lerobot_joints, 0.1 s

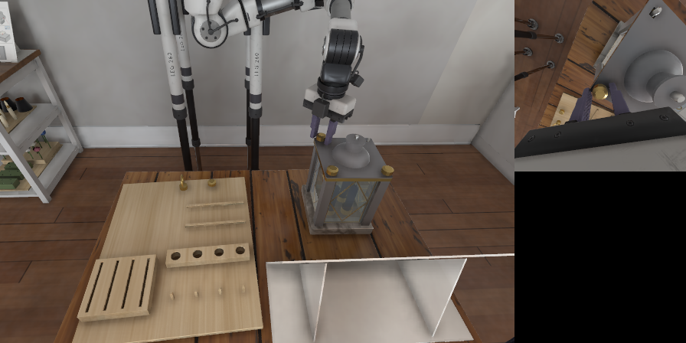R joints -96 107 93 112 75 81 -148, 590 290 226, -1 0 -100, 73 68 0, 33. Torso joints 673. Base. Camera 1183 65 646, -74 8 -67, 8 100 3
{"j1.pos": -96.3, "j2.pos": 107.4, "j3.pos": 93.2, "j4.pos": 112.5, "j5.pos": 74.9, "j6.pos": 80.9, "j7.pos": -147.6, "grip.pos": 30, "t1.pos": 672.9, "forward.pos": 0.0, "left.pos": 0.0, "turn_left.pos": 0.0}

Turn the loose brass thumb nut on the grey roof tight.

{"j1.pos": -96.2, "j2.pos": 108.7, "j3.pos": 94.1, "j4.pos": 112.4, "j5.pos": 73.9, "j6.pos": 79.6, "j7.pos": -160.2, "grip.pos": 0, "t1.pos": 672.8, "forward.pos": 0.0, "left.pos": -0.1, "turn_left.pos": 0.0}
